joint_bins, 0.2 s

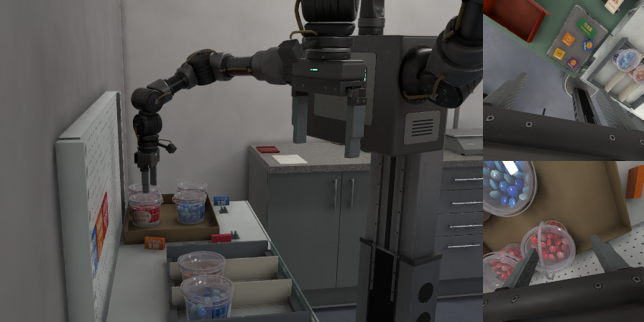R joints 90 72 -116 85 -64 2 139, 423 -601 149, 0 0 -100, 58 82 0, 84. L joints -39 140 45 100 -76 35 139, 505 383 470, 0 0 -100, 0 -100 0, 110. Torso joints 923. Base. Camera 987 956 610, -50 -84 -22, -86 51 1

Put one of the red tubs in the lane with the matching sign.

125 129 129 116 129 132 127 119 128 128 128 127 128 128 128 255 128 128 128 128
